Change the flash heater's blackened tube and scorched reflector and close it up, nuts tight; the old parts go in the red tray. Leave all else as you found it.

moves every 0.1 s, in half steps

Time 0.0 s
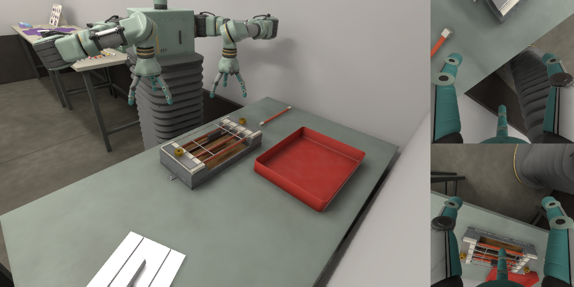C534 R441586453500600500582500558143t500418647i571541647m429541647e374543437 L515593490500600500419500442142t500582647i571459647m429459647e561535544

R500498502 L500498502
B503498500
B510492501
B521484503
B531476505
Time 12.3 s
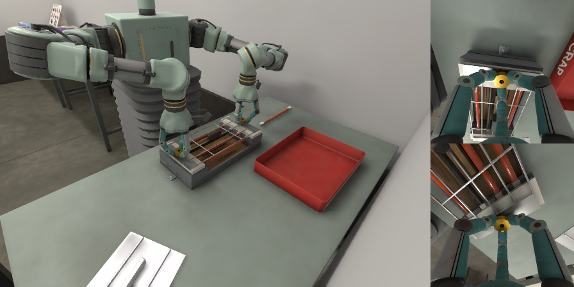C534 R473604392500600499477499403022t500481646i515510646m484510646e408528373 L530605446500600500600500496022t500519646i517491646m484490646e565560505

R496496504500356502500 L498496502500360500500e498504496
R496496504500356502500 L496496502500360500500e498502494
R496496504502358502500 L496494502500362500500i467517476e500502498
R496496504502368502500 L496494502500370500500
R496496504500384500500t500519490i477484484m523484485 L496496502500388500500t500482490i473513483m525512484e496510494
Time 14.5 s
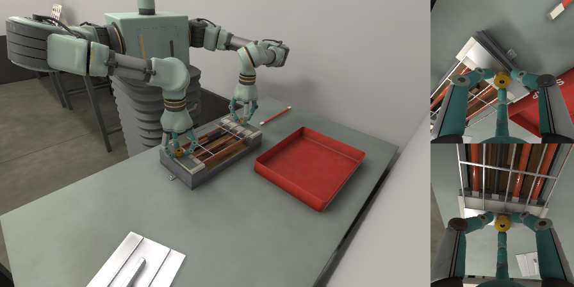C534 R473604392500600499527499404037t500474646i523513647m477513647e409525374 L530604446500600500591500542037t500526646i523487647m477487647e566555505

R498498502500656500500 L498496502500654500500
R498498502500656500500 L498496502500654500500
R498498502500656500500 L498496502500654500500
R498498500500656498500 L498498502500656500500
R498498502500656498500 L498498502500656498500
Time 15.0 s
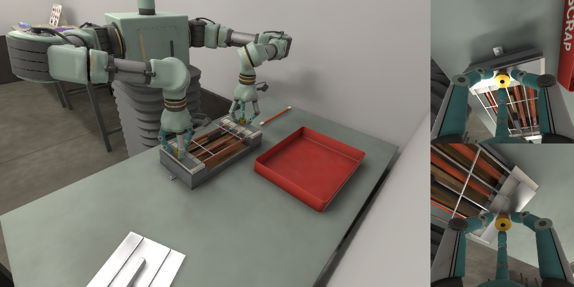C534 R473604392499600499426499433037t500474646i523513647m477513647e408530373 L529604446500600500578500438037t500526646i523487647m477487647e567546506

R498498502500656498500 L498498502500656498500
R498498502500656500500 L498496500500654498500
R498498500498656500500e502540498 L498496500500654500500
R498498500498658500500 L498496500500654500500
R498498502500658500500 L498498502502656500500
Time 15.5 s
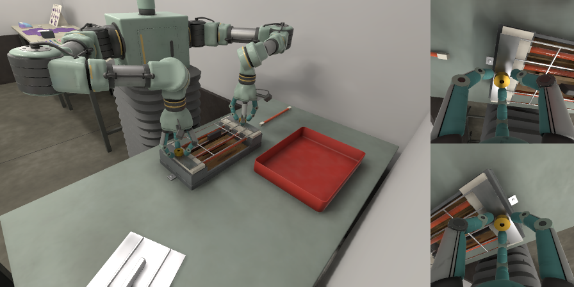C534 R473604392500600499407500537037t500474646i523513647m477513647e406538372 L529604446500600500480500402037t500526646i523487647m477487647e567538505

R498496502500656500500 L498498502500656500500
R498496502500656500500 L498498502500656500500
R498498502500656500500 L500498502500656500500
R500498502498656498500 L498496502500656498500
R498498502498656498500 L500496502500654498500
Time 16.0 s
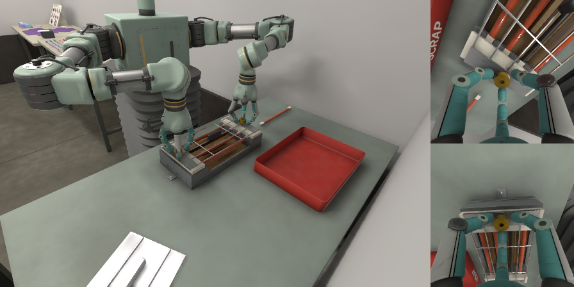C534 R473604392500600500493500600037t500474646i523513647m477513647e406545372 L530604446500600500403500475037t500526646i523487647m477487647e566531505

R498498502500656500500 L498496500500654500500
R498498502500656500500 L498498502502654500500
R498498502500654500500t500503501i496498500m505497500 L498498500500654500500t500497500i496502500m504502500
R498498500500644500500t500504501i495497500 L498498502500644500500t500496500m505503500
R498498502500626500500t500504500m506497499 L498496502500626500500t500496500i495502500
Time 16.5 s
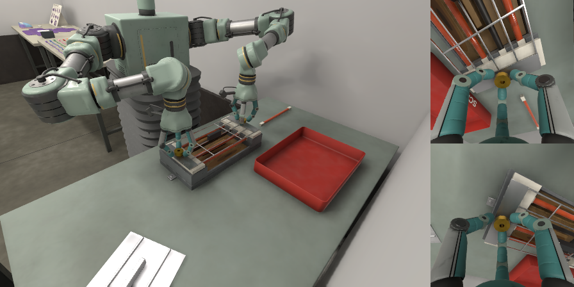C534 R473604392500600499586501552031t500476647i520512647m480511647e407554373 L529604446500600500433500574032t500524646i521488647m480488647e565525504

R498498502500584500500t500506500i495497500m506497500 L498498502500584500500t500496501i495502500m505503500
R498498502500538500500t500506500i498499500m501499500 L498498502500538498500t500496501i496503500m505503500
R498498502500478500500t500505500i500500499m500498499 L498498500500478500500t500499500i499501500m502501500
R498498502500428500500t500507497i489494495m511491494 L498498500500430500500t500492496i490507495m511505494
R500498500500388500500t500514492i480489488m521486487 L498498500500388500500t500484492i480512488m521511488
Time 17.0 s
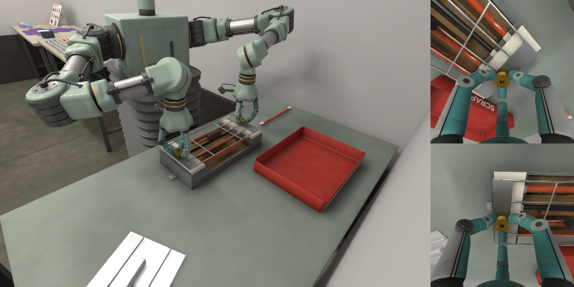C534 R473604392499600500595501532025t500481647i517510646m481511647e407555373 L529604446500600500451500587025t500521647i518490647m483490647e565524504

R500498500500364500500t500514492i480488489m523487487 L498498502500364500500t500479488i473514482m527516481
R500496500500352500500i482490490 L498496502500350500500t500482491i477511486m523515485
R500496500500348500500t500516492i481490489m523488487 L498496502498346500500t500487494i481507490m517513489
R500496502500346500500t500518491i478489487m525487485 L498496502498346500500t500486493i479508489m518514488
R500496502500346500500t500520489i476488485m527485483 L498496502498346500500t500484492i477509487m521515486
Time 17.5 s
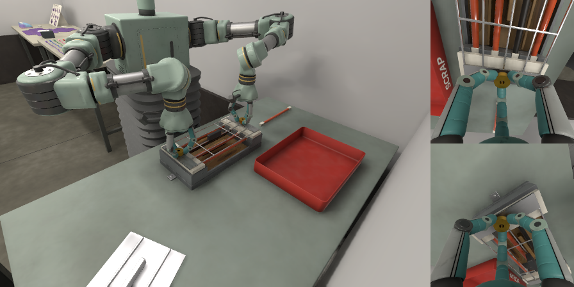C534 R473604392499600499523501597023t500481646i516508646m483510647e406547372 L529604446500600500400501503023t500519646i517492646m484489646e566530504

R500496502500346500500t500521489i474488484m528485482 L498496502500346500500t500482491i474510485m523517484
R500496502500346500500 L498496502500346500500t500481490i473511484m524518483
R500496504502346500500 L498496502500346500500
R500496504502346500500 L498496502498346500500
R500496506502346500500 L498496502498346500500
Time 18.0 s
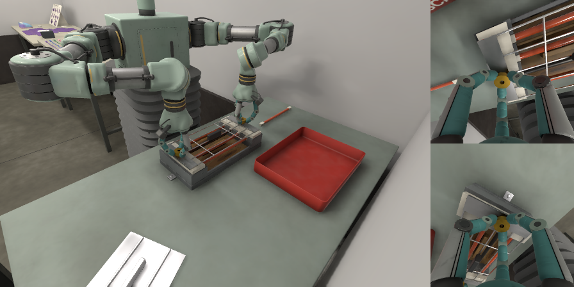C534 R473604392499600499424500565022t500481646i517508646m483511647e406539372 L530604446500600500451501413022t500519646i517492646m484490646e567536505

R500496506500344500500 L498496502498346500500
R498496506500344500500 L498496502498346500500i473510484
R498496506500344500500 L498496502498346500500
R498496506500346500500 L496496502498346500500
R496496506500346500500i473489484m527483482 L496496502500346500500
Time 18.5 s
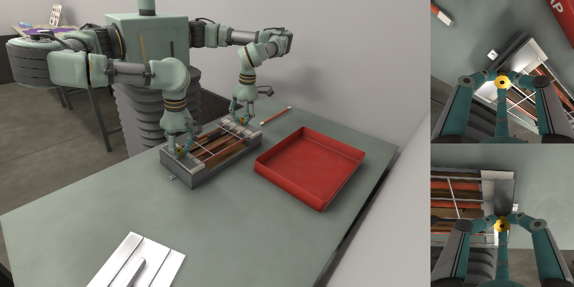C534 R474604392500600499408500461022t500482646i517508646m483511647e407532373 L530604446500600500556500417022t500519646i516492646m483490646e567544506

R496496506500346502500 L496496500500346500500
R496496506500346502500 L496496500500346500500
R496496506500346502500 L498496500498346500500i473509484m524518483
R496496504502346502500 L498496500498346500500
R494496504502346502500 L498496500500346500500
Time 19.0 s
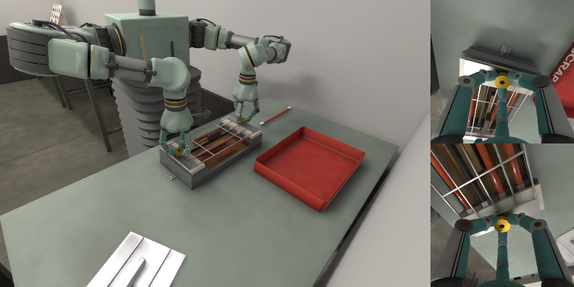C534 R474604392500600499492499400022t500482646i516509646m483511647e408526374 L530604447500600500599500512022t500519646i516491646m483490646e567552506

R494496502502346502500 L498496500500346500500
R496496502500346500500 L498496500500346500500
R496496502500348500500 L498496500500348500500
R496496502500358500500 L498496500500360500500
R496496500500376502500t500515492i480492489m522488487 L498496500500376500500t500486493i480508489m519514488
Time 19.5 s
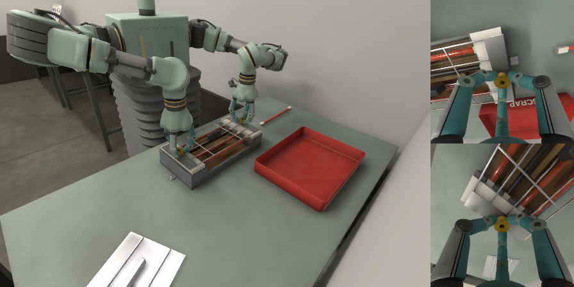C534 R473604392500600499584499446022t500482646i516509646m482511647e409521375 L529604447500600500537500593022t500519646i516491646m483490646e565561505

R496496500500416502500t500505498i493497497m508496497 L500496500500416498500t500495498i492502497m507505497
R498496500500456500500t500499500i501500500m500501500 Lt500501500i501500500m499500500
Rt500498500i502501500m499501500 Lt500502500i502499500m498499500
Rt500497500i502501500m498501500 L498496500500498500500t500503500i502498500m497499500
Rt500496500i503501500m497502500 Lt500503500i502497500m496498500
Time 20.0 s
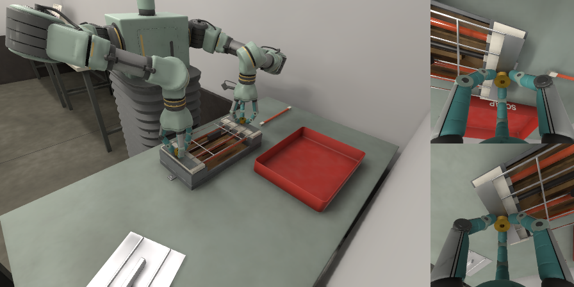C534 R473604392500600499598500481028t500479646i519510646m480512647e410520375 L530604446501600500500500600028t500523646i519490646m481489647e564563504

Rt500495500i505503500m496502499 Lt500504500i504496500m496498500
Rm497501499 L498498502
Ri502502500
hold
hold
hold
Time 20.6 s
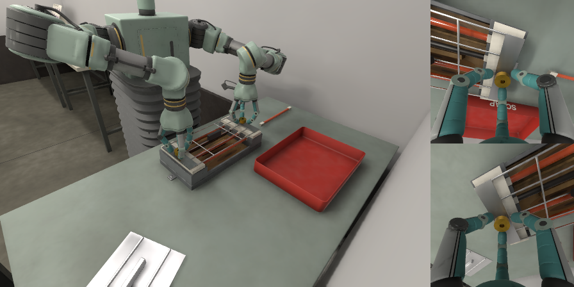C534 R473604392500600499598500480037t500474646i523513646m477514646e410520375 L529604446500600500500500600037t500526646i523487647m477487647e564563504

R498498502500536500500 L498498502500536500500
R498498502500574500500 L498498502500574500500
R498498502500616500500 L498496502500616500500
R498498500500636500500 L498496502500636500500
R498498500500648500500 L498496500500648500500
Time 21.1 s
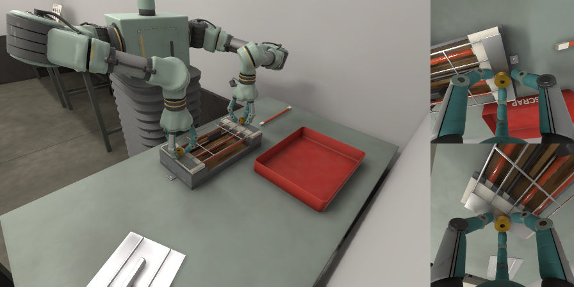C534 R473604392500600499568500427037t500474646i523513646m477514646e409522375 L530604446500600500559500581037t500526646i523487647m477487647e565559505

R498498500500652498500 L498498500500650500500
R498498502498654498500 L498498500500652500500
R498496502498654500500 L498498502500652500500
R498498502500654500500 L498498502500652500500
R498496502500654500500 L498498502500652498500
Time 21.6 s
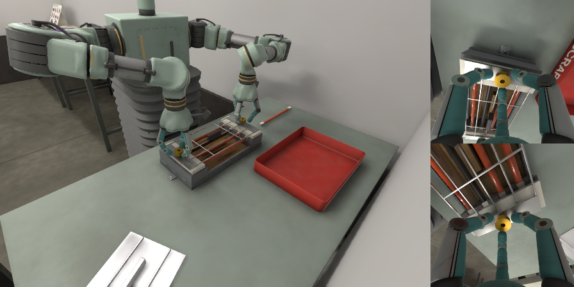C534 R473604392500600499466499406037t500474646i523513646m477514646e408527374 L529604446500600500599500485037t500526646i523487647m477487647e567550505

R498498502500654498500 L500496502500652498500
R498498502500654498500 L498496502500652500500
R498498502500654498500 L498496502500652500500
R498498502500652500500 L498498502500652500500
R498498502500652500500 L498498502500652500500
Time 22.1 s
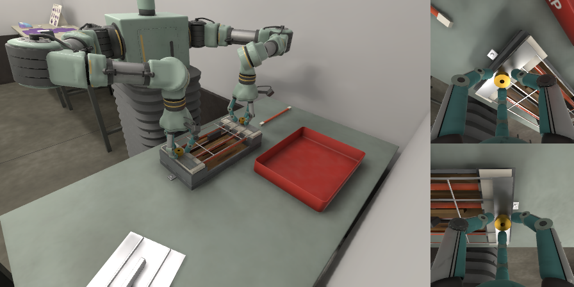C534 R473604392500600500401500487037t500474646i523513646m477514646e407533373 L529604446500600500533500406037t500526646i523487647m477487647e567541506

R498498500500652500500 L498498502500652500500
R498498500500654500500e502542498 L498496500500652500500
R498496500498654500500 L498496500500654498500
R498498502498654500500 L500496502500654498500
R498498502498654500500 L498498502500654498500
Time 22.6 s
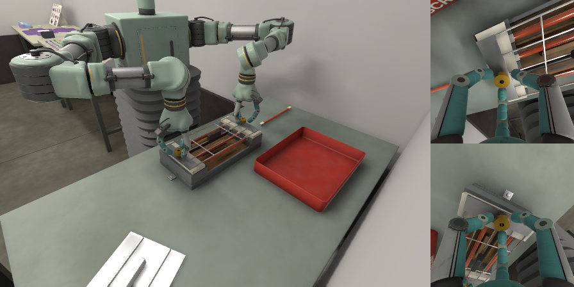C534 R473604392500600499443501582037t500474646i523513646m477514646e406540372 L530604446501600500431500427037t500527646i523487647m477487647e567534505

R498498502500654500500 L498498502500652500500
R500498502500654498500 L498498502500652500500
R500498500500654498500 L498498502502652500500
R498498502500654500500 L500496500500652500500
R498498502500652500500 L498498500502652500500
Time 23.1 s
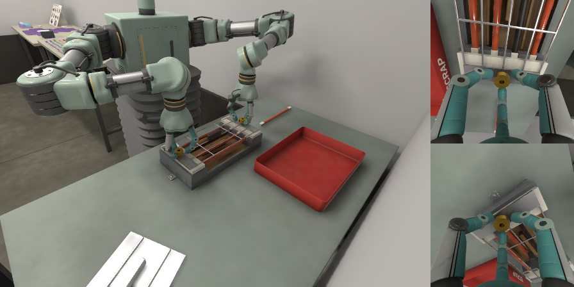C534 R473604392500600500547501588037t500474646i523513646m477513646e406548372 L529604446500600500404500527037t500527646i523487647m477487647e566528504

R498498502500650500500t500504500i497498500m503498500 L500496500500650500500t500497500i497502500m504502500
R498498502500640500500i496498500m504498500 L498498502500640500500t500496500i496502500m505503500
R498498502500624500500t500504500i496498500m504498500 L498496502500622500500t500496500i496502500
R498498502500584500500t500504500i496497500m504498500 L498498502500584500500t500496500i496502500m505503500
R498498502498538500500t500504500i496497500m504497500 L498498502500538498500t500496500i496502500m501500500
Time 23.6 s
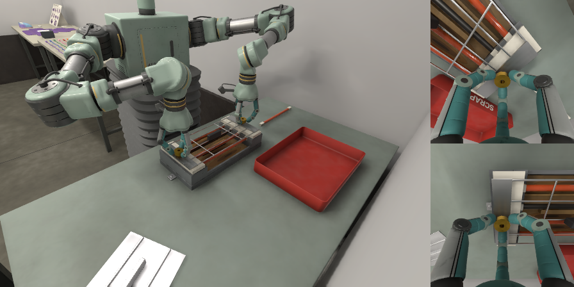C534 R473604392500600500598500521028t500479647i518510647m481512647e407556373 L530604446500600500458500591027t500522646i519489647m481490647e564523503

R498496502500478500500t500499500i496497500m500499500 L498498502500478500500t500496500i496503500
R498496502500428500500t500503499i496498498m505497498 L498498502500428500500t500499500i499501500m504501499
R498498502500388500500t500512495i486492492m515491492 L498498502500388500500t500492496i489506494m514508493
R498498500500364500500t500516493i482488489m521488489 L498498500500364500500t500486493i481510489m521513488
R498496502500352500500m519489490 L498498500500352500500t500485493i480509489
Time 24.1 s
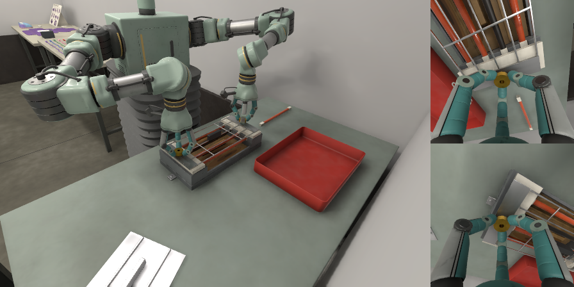C534 R473604392500600499569501572023t500480646i515510646m482510646e406552373 L530604446500600500414500551023t500519646i517491646m483491646e565525504

R498496502500346500500m518490490 L498496500498348500500
R498496502500346500500t500515493i484488490 L498496500498346500500t500484492i479511487m522513487
R498496502500346500500 L498496500498346500500t500482491i477512486m524514485
R500496502500346500500t500516492i483487489m519490489 L498496500500346500500t500481490i474513484m527515483
R500496502500346500500t500518491i481486487m521489488 L498496500500346500500
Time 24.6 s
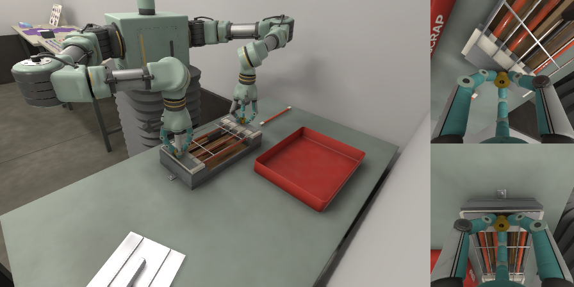C534 R473604392500600499467501594023t500480646i515510646m483510646e406543372 L529604446500600500415500447022t500519646i517490646m483491646e566531505

R500496502500346500500t500516492i483487489m518490490 L498496500500346500500t500481490
R500496502500346500500t500518491i481486487m520488488 L500496502498346500500i475514483m526515483
R500496504500346502500t500520490i478485485m523487486 L500496502498346500500
R500496504500346502500t500521489i477484484m524486485 L498496502498346500500
R500496504500346502500 L498496502500346500500
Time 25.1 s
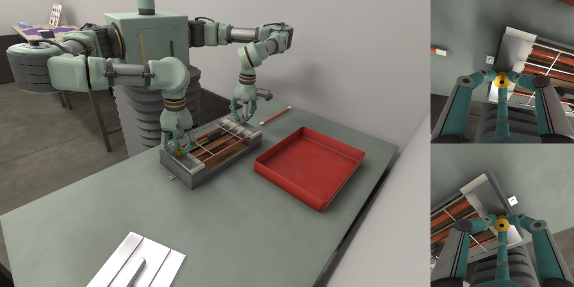C534 R473604392500600499401500514022t500481646i515510646m484510646e407535372 L529604446500600500508500400022t500519646i517490646m483491646e567539506

R500496504502346500500m523486485 L498496502500346500500
R498496504502346500500 L498496502500346500500
R498496506502346500500 L498496502500346500500
R498496506500346500500 L498496502500346500500
R498496506500346500500 L498496502500346500500
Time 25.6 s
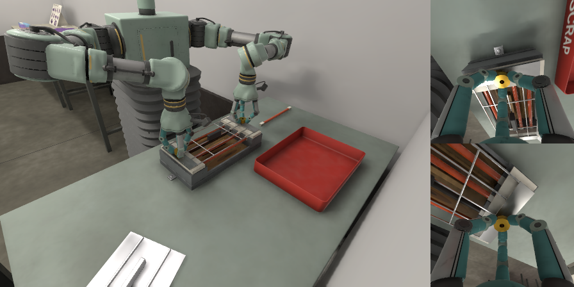C534 R473604392500600499442500419022t500481646i515510646m484510646e407529373 L530604446500600500592500462022t500519646i517491646m483491646e567546506

R498496506500346502500 L498496502500346500500
R498496506500346502500i477482484m523485485 L498496502500346500500
R498496506500346502500 L498496502500346500500
R496496504500346500500 L498496502500346500500i474513483
R496496504500344500500 L498496502500346500500t500483491i476511485m523513485
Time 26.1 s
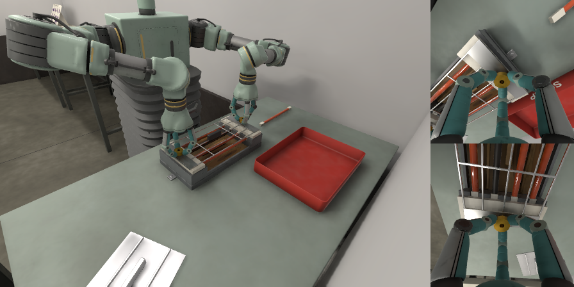C534 R474604392500600499546499411022t500481646i515510646m483510646e409523374 L530604446500600500576500565022t500519646i517491646m483491646e566555505

R496496504500346500500 L498496502498348500500t500481490i474513483m526515483
R496496504500358502500 L496496502500358500500
R496496504500376502500t500516492i482486488m518488489 L496496502500376500500t500485493i479510489m520511489
R496496504500416502500t500506498i494495497m506496497 L496496500500416500500t500495498i493504497m507504497
Rt500499500i501500500m500501500 Lt500501500i501500500m500499500
